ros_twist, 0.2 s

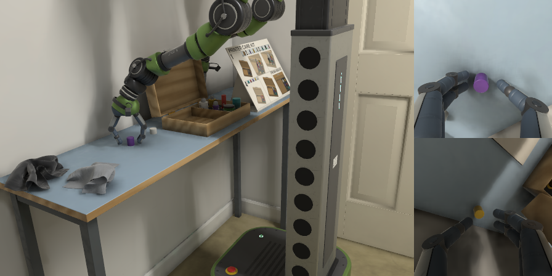R 526 -258 57, 0 24 -97, -56 81 20, 35, tips 0 -27 145, 12 26 146, -12 26 147. L 427 325 22, 0 0 -100, 71 70 0, 48, tips 0 33 145, 12 -32 146, -12 -33 147. Base. Camera -477 1200 443, 53 -78 -33, -84 -54 -4

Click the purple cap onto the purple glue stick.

right_twist: {linear: {x: 0.000, y: 0.000, z: 0.000}, angular: {x: 0.00, y: 0.00, z: 0.00}}
right_gripper: {position: 0.035}
right_thumb: {thumb_x: 0.000, thumb_y: 0.000, thumb_z: 0.000}
right_index: {index_x: 0.000, index_y: 0.000, index_z: 0.000}
right_middle: {middle_x: 0.000, middle_y: 0.000, middle_z: 0.000}
left_twist: {linear: {x: 0.000, y: 0.000, z: 0.000}, angular: {x: 0.00, y: 0.00, z: 0.00}}
left_gripper: {position: 0.040}
left_thumb: {thumb_x: 0.000, thumb_y: -0.017, thumb_z: 0.000}
left_index: {index_x: 0.000, index_y: 0.025, index_z: 0.000}
left_middle: {middle_x: 0.000, middle_y: 0.023, middle_z: -0.005}
cmd_vel: {linear: {x: 0.000, y: 0.000}, angular: {z: 0.00}}
